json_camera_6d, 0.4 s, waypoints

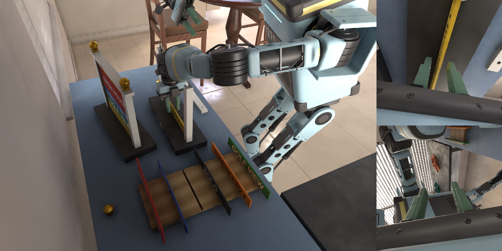R 27 -368 973, 51 82 -26, -30 46 84, 44. L -63 -73 1075, 4 78 62, 92 -28 29, 29. Base. Camera 761, 0 -72 -70
{"right": {"position": [0.027, -0.368, 0.973], "rotation": [-0.805, 0.351, -0.478, -0.298, 0.459, 0.837], "gripper": 0.044}, "left": {"position": [-0.063, -0.073, 1.075], "rotation": [-0.396, -0.558, 0.729, 0.917, -0.275, 0.288], "gripper": 0.029}, "base": [0.000, 0.000, 0.000]}

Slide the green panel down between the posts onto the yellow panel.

{"right": {"position": [0.027, -0.369, 0.973], "rotation": [-0.803, 0.350, -0.482, -0.303, 0.457, 0.836], "gripper": 0.044}, "left": {"position": [-0.063, -0.077, 1.071], "rotation": [-0.393, -0.565, 0.725, 0.919, -0.274, 0.285], "gripper": 0.033}, "base": [0.000, 0.000, 0.000]}
